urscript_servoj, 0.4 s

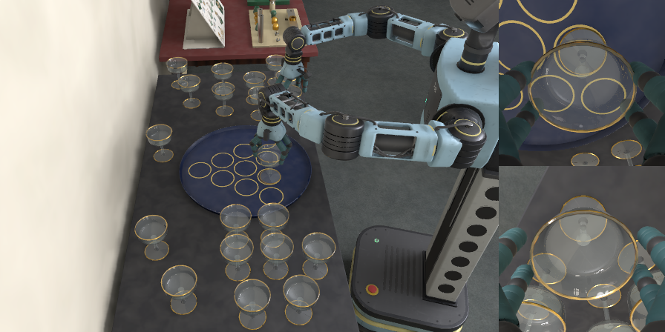R joints 85 43 -91 73 88 -84 -23, 567 -272 103, 0 0 -100, 59 81 0, 90, tips 19 -53 131, 19 53 131, -19 53 131, -19 -53 131. L joints 95 18 -106 69 99 -78 40, 560 90 108, 0 0 -100, -99 16 0, 70, tips 19 43 131, 19 -43 131, -19 -43 131, -19 44 131. Torso joints 608. Base. Camera 327 1150 1080, 20 -70 -69, -96 -27 -1
servoj([1.4840, 0.7445, -1.5968, 1.2788, 1.5285, -1.4686, -0.4072]) # right
rq_move(50) # right
set_thumb([0.019, -0.053, 0.131]) # right
set_index([0.019, 0.053, 0.131]) # right
set_middle([-0.019, 0.053, 0.131]) # right
set_ring([-0.019, -0.053, 0.131]) # right
servoj([1.6503, 0.3183, -1.8576, 1.2001, 1.7315, -1.3529, 0.6970]) # left
rq_move(95) # left
set_thumb([0.019, 0.043, 0.131]) # left
set_index([0.019, -0.043, 0.131]) # left
set_middle([-0.019, -0.043, 0.131]) # left
set_ring([-0.019, 0.044, 0.131]) # left
set_torso([0.608])
set_base([0.000, 0.000, 0.0000])

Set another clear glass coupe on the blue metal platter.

servoj([1.4837, 0.7435, -1.5968, 1.2768, 1.5284, -1.4689, -0.4079]) # right
rq_move(95) # right
set_thumb([0.019, -0.046, 0.131]) # right
set_index([0.019, 0.042, 0.131]) # right
set_middle([-0.019, 0.042, 0.131]) # right
set_ring([-0.019, -0.042, 0.131]) # right
servoj([1.6489, 0.3173, -1.8578, 1.1969, 1.7320, -1.3526, 0.6949]) # left
rq_move(88) # left
set_thumb([0.019, 0.045, 0.131]) # left
set_index([0.019, -0.046, 0.131]) # left
set_middle([-0.019, -0.045, 0.131]) # left
set_ring([-0.019, 0.046, 0.131]) # left
